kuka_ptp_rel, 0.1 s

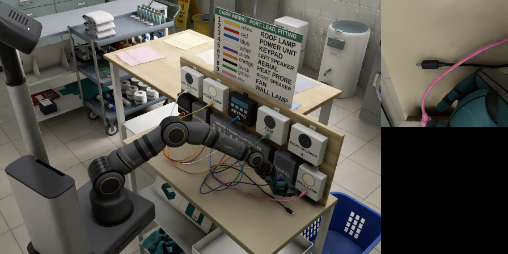R joints 31 58 -18 67 -2 17 -143, 513 -486 67, 40 -90 -20, 5 24 -97, 8, tips 13 25 105, 13 54 105, 6 36 59. Torso joints 574. Base. Camera -546 -762 1054, 68 48 -56, 57 -82 -1

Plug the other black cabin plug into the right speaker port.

PTP_REL {A1 -0.68, A2 -0.01, A3 -0.93, A4 0.31, A5 2.35, A6 -0.91, A7 4.57}
GRIP(7.5)
SET_middle({middle_x 0.0, middle_y 0.3, middle_z 1.3})
